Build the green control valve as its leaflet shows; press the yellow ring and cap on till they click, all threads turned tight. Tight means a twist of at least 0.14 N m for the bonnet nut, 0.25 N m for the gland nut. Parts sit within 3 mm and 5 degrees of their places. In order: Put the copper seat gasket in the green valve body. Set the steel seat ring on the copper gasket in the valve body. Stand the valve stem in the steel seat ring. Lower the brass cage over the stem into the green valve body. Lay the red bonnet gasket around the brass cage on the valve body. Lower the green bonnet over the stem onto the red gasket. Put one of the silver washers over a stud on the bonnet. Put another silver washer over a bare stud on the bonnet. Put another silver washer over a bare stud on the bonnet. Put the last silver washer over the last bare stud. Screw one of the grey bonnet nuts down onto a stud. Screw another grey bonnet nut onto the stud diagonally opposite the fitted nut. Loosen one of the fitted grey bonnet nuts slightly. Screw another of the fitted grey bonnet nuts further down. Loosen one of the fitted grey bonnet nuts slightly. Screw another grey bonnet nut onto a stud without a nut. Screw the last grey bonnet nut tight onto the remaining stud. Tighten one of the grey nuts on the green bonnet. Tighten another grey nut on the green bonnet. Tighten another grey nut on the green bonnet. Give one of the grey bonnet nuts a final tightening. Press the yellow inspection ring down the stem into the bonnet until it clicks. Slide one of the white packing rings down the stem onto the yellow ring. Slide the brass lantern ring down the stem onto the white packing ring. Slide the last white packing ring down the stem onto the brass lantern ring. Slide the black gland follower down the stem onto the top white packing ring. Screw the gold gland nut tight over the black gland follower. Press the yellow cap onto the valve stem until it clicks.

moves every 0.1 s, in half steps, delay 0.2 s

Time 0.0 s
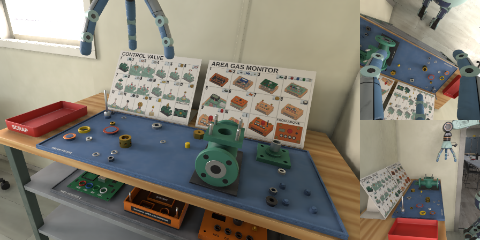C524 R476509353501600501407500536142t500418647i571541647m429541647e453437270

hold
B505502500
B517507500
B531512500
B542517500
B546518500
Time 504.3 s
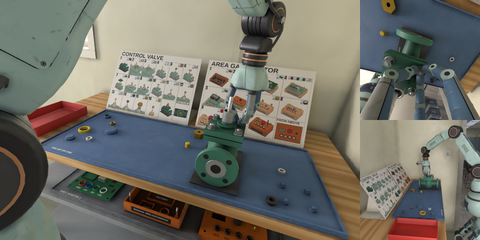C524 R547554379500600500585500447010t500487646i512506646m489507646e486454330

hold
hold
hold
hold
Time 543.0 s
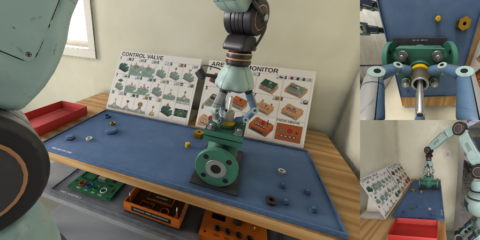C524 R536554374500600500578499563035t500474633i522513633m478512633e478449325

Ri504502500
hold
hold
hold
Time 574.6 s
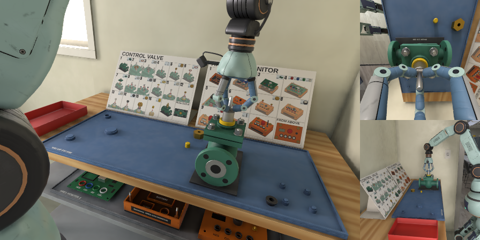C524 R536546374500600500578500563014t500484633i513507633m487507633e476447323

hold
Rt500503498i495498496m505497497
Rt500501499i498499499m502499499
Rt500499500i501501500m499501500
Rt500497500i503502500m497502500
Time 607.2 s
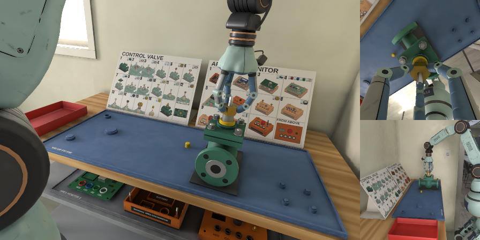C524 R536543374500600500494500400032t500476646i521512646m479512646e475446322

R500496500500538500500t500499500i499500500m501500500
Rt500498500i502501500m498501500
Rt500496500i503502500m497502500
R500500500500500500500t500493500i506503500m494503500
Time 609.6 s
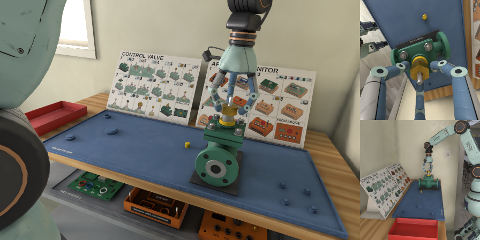C524 R536543374500600500590500543050t500467647i529517646m471516647e476447322

R500500500500394500500
R500500500500394500500
R500500500500394500500
R500500500500394500500
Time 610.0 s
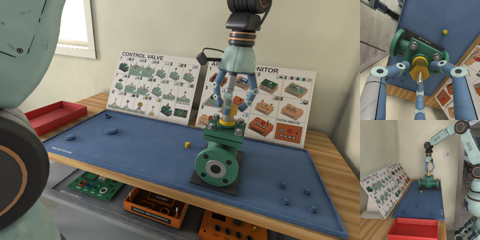C524 R536543374500600500532500595050t500467647i529517646m471516647e475446322

R500500500500396500500
R500500500500396500500
R500500500500396500500
R500500500500396500500
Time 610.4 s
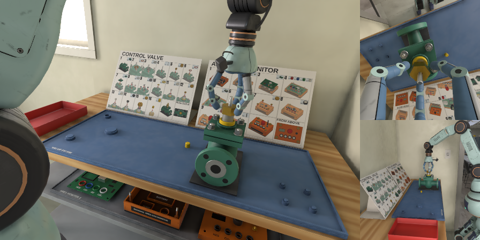C524 R536543374500600500453500588050t500467647i529517646m471516647e476446322

R500500500500394500500
R500500500502418499500
R500500500500462500500
R500500500500490500500
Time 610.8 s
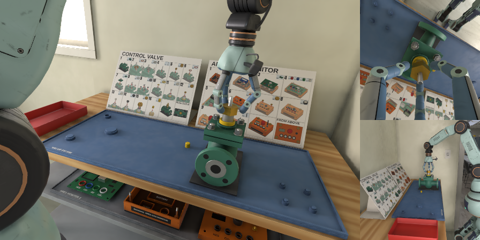C524 R536543374500600500404500528050t500467647i529517646m471516647e476447322

hold
hold
Rt500505500i496498500m505497500
hold
Rt500505500i496498500m505497500
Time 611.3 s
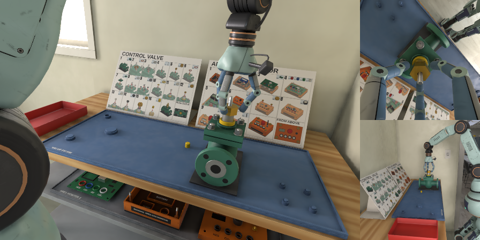C524 R536543374500600500401500511050t500467647i529517646m471516647e476446322

Rt500505500i496497500m505497500
Rt500505500i496497500m505497500
Rt500505500i496498500m505497500
Rt500501500i499500500m502499499
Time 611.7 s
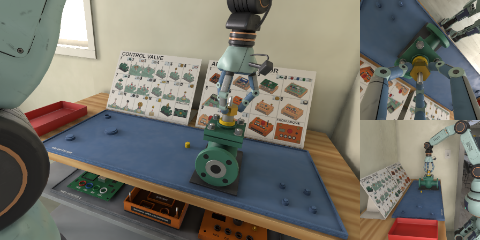C524 R536543374500600500401500511038t500473647i524514646m477513647e476446322

Rt500507497i492495496m510494495
R500500500t500513494i484491492m517490491
Rt500517492i480488489m522487488
R500498500500524500500
R500498500500568500500t500514494i483490492m518489491
R499498498500596500500t500511496i486493494m514491493
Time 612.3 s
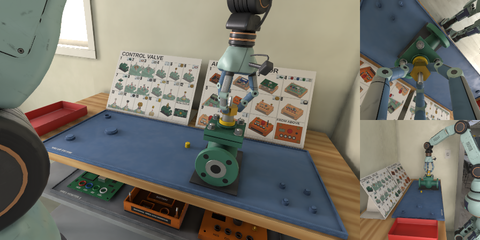C524 R536543374500600500401500514032t500476646i522512646m480512647e476447322

R499498498500604500500t500512495i485492493m515490492
R500498500498606501500t500514494i483491492m517489491
R500498500498606501500t500515493i481490491m519488489
R500498500500606500500t500516493i480489490m520487489
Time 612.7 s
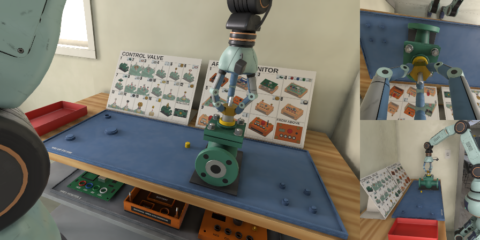C524 R536543374500600500427500568032t500476646i522512646m480512647e475446322

R498498501500604500500
R498498501500606500500
R500498500500606500500
R500498500500606500500
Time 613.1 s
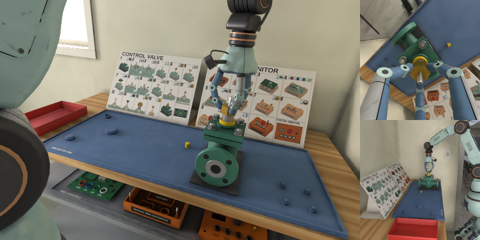C524 R536543374500600500508500600032t500476646i521512646m480512646e476447322

R500498500500606500500
R500498500500606500500
R498498501500606500500
R498496501500606500500
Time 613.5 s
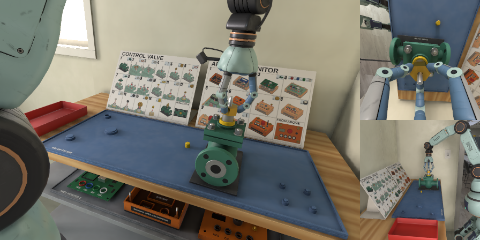C524 R536543374500600500577500564032t500476646i522512646m480512646e476447322

R501496502500604500500
R501498502500606500500
R500496500500606500500
R500496500500606500500
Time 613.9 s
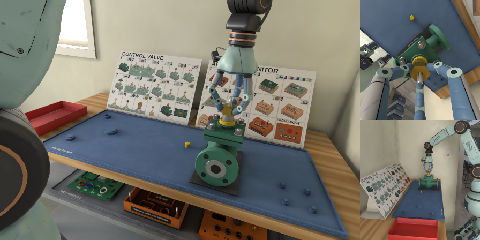C524 R536543374500600500599500488032t500476646i521512646m479512646e476447322

R501496502498606501500
R501496502498604501500
R500496500500606500500
R500496500499608498500
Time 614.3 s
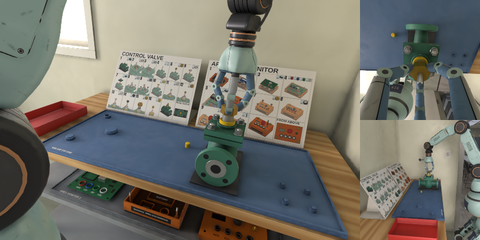C524 R536543374500600500560500420032t500476646i521512646m479512647e476447322

R500496500499608498500
R500496500500604500500
R500496500500606500500
R500496500500582500500t500508497i490495496m511493495
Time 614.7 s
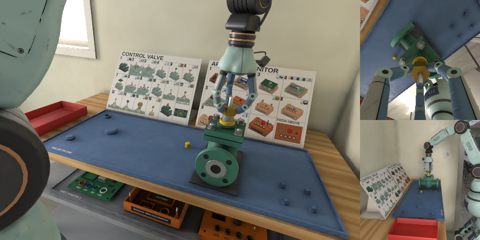C524 R536543374500600500484500401032t500476646i521512646m479512647e476447322

R500496500500538500500t500499500i499500500m500499500
R500496500500510500500t500498500i502501500m498501500
Rt500496500i503502500m497502500
Rt500493500i506504500m493504500
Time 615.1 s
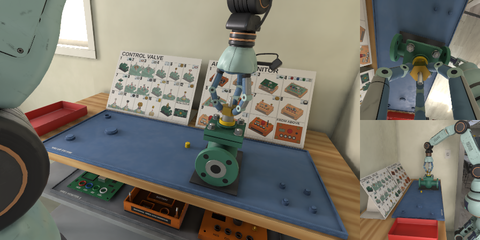C524 R536543374500600501441501420035t500475647i523513647m478513647e476446322

Ri506504500m494503500
Ri503502500
hold
R500502500500476500500
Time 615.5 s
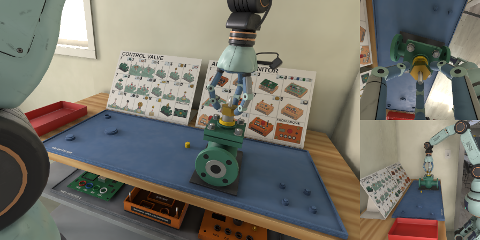C524 R536543374500600501440501420049t500468647i528517646m472516647e475446322

R500502500500434500500
R500502500500404500500
R500500500500396500500
R500500500500396500500
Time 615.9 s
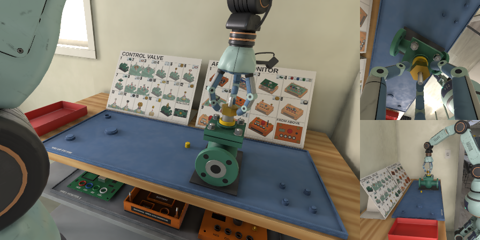C524 R536543374500600500470500404050t500467647i529517646m471517647e476446322

R500500500500394500500
R500500500500394500500
R500500500501394502500
R500500500501394502500
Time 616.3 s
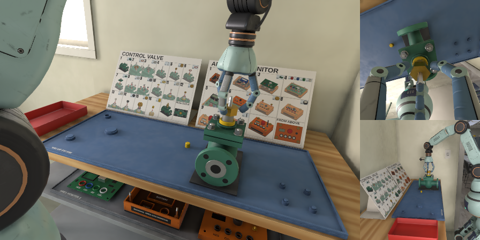C524 R536543374500600500548500412050t500467647i529517646m471517647e476447322

R502500499502394499500
R500500500502394499500
R500500500500394500500
R500500500500394500500
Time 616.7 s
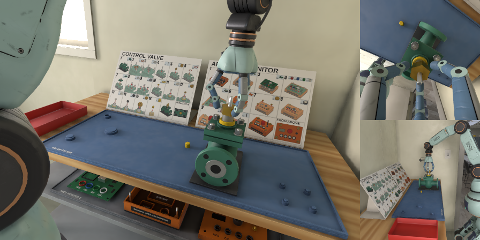C524 R536543374500600500596500474050t500467647i529517646m471517647e476447322

R500500500501394502500
R500500500500396500500
R500500500500394500500
R500500500500396500500
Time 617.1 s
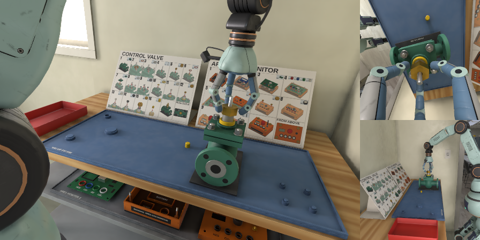C524 R536543374500600500586500552050t500467647i529517646m471517647e476447322

R500500500500394500500
R500500500500394500500
R500500500501396502500
R500500500501394502500
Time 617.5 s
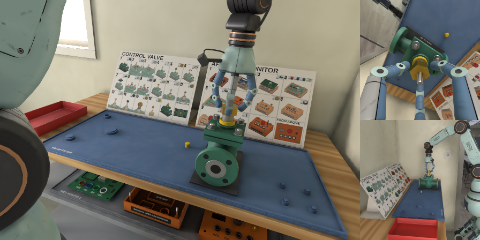C524 R536543374500600500522500597050t500467647i529517646m471517647e476447322

R500500500502394499500
R500500500502394499500
R500500500500394500500
R500500500500394500500
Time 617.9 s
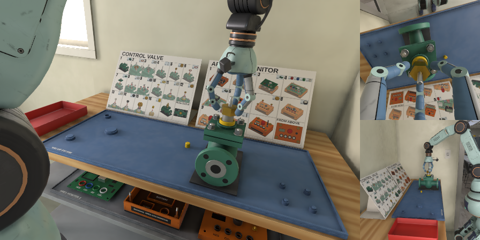C524 R536543374500600501445500584050t500467647i529517646m471517647e476447322

R500500500500394500500
R500500500500420500500
R500500500500462500500
hold
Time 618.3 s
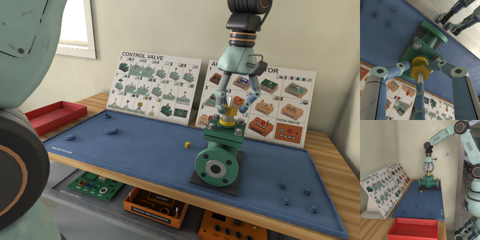C524 R536543374500600500402500520050t500467647i529517646m471517647e476447322

hold
Rt500505500i496497500m505497499
hold
Rt500505500i496498500m505497500
Rt500505500i496498500m504498500
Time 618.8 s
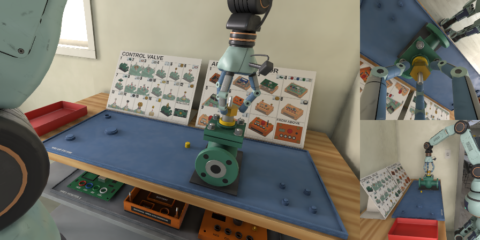C524 R536543374500600500401500511048t500468647i528516646m472516647e476447322

Rt500505500i496498500m504498500
Rt500505500i496498500m505498500
Rt500502500i499499500m501499500
Rt500510496i489493495m512493495
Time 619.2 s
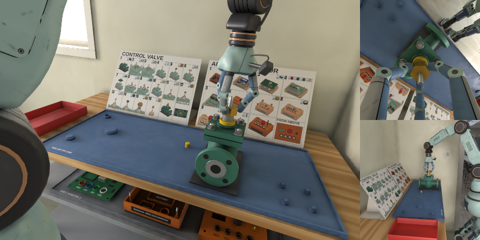C524 R536543374500600500401500511036t500475647i523513647m478513647e476447322

Rt500519491i478487488m522487487
Rt500525487i471483482m529483481
R500498500500506500500t500524488
R500498500500542500500t500523488i472484483m527484483
R499498498500580500500
R497498499500594500500m527483483
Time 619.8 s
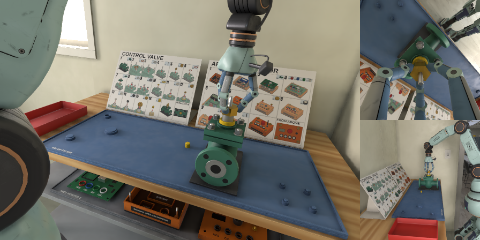C524 R536544374500600500401500513032t500477646i521512646m480512646e476447322

R498498501500598500500
R498498501500598500500
R500498500500598500500
R500498500500600500500
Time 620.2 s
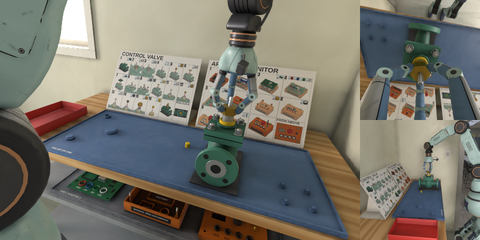C524 R536544374500600500430500572031t500477646i521512646m479512646e476447322

R498498501498600501500
R498498501498598501500
R500498500500598500500
R500498500499600498500
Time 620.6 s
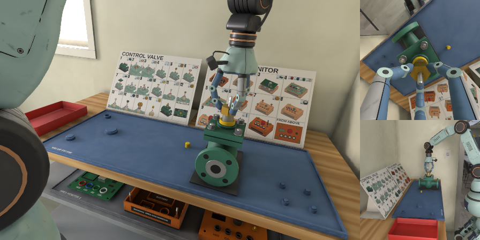C524 R536544374500600500499500600031t500477646i521512646m479512646e476447322

R501498502500598500500
R501498502500600500500
R501498502498598501500
R501498502498598501500
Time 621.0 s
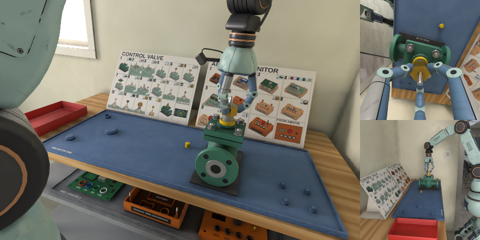C524 R536544374500600500568500574031t500477646i521512646m479512646e476447322

R500498500500598500500
R500496500500598500500
R500496500500592500500
R501498502500558500500
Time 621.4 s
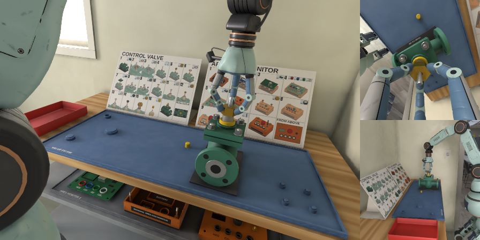C524 R536544374500600500600500507031t500477646i521512646m479512646e476447322

R501496502500520500500
hold
hold
R501496502500528500500i471487483m526482483
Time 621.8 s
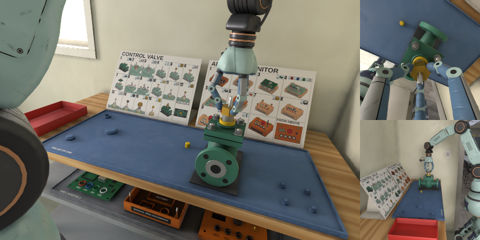C524 R536544374500600500593500464032t500477646i522511646m480513646e476447322

R501496502500558500500
R501496502500568500500
R503496501500564500500m525481483
R503496501500540500500
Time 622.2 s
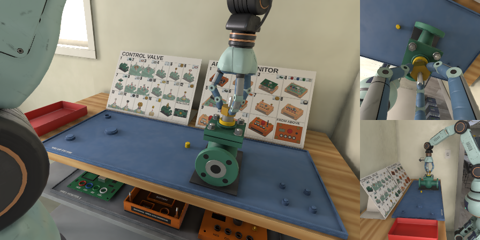C524 R536544374500600500583500445032t500477646i522511646m480513646e476447322

Ri469490483m522478483
R503496501500504500500
Ri467491483m521476483
hold
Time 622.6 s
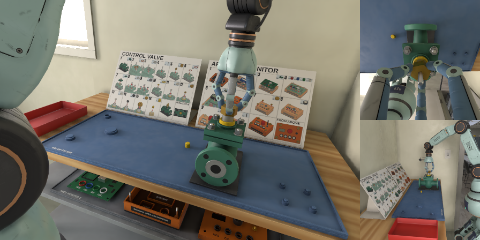C524 R536544374500600500564500423032t500477646i524509646m482515646e476447322

Ri467492482m521476483
R503498501500506500500
R503498501500520500500i467493482m521475483
R503496501500532500500
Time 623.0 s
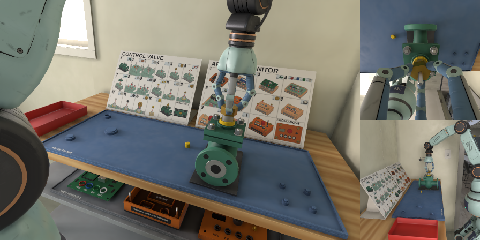C524 R536544374500600500564500423032t500477646i523509646m482515646e476447322

R503496501500526500500
Rt501523488i466494482m520474483
hold
Rt501523488m520473482
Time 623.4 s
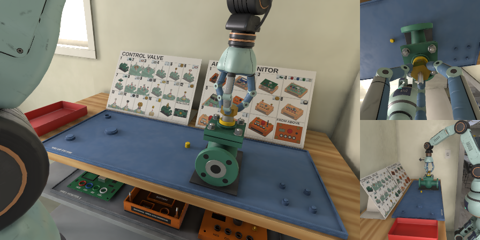C524 R536544374500600500551500414032t500477646i523510646m482515646e476447322

hold
Rt501523488i465495482m519472482
Rt501518492i473493487m518480487
Rt500506498i490498497m506493497
Rt500499500i501500500m499501500
Rt500497500i503502500m497501500
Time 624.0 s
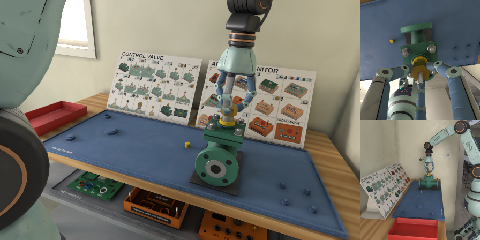C524 R536544374500600500551500414032t500476646i523510646m481514646e476447322

Rt500496500i504503500m496501500
Rt500493499i506506500m492501499
Rt500493500i503505501m493501500
Rt500496500i501503500m495500500
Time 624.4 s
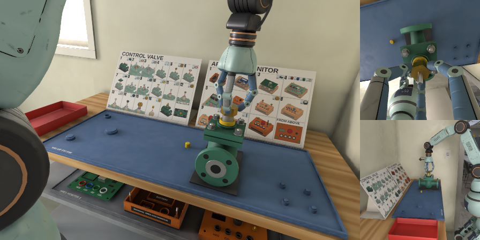C524 R536543374500600501550501413039t500472647i526511646m478517647e476446322

Rt500499500i500502500
hold
Ri500501500
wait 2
R500488500
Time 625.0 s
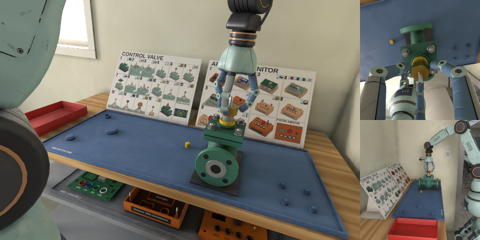C524 R536543374500600500550500413050t500467646i529517647m472517646e476447322

R500472500t500506500i495497500m504497500
R500452500t500502500i497498500m502499500
R497442503t500509497i488493496m512493496
R483452521500496500500t500505500i496498500m504498500
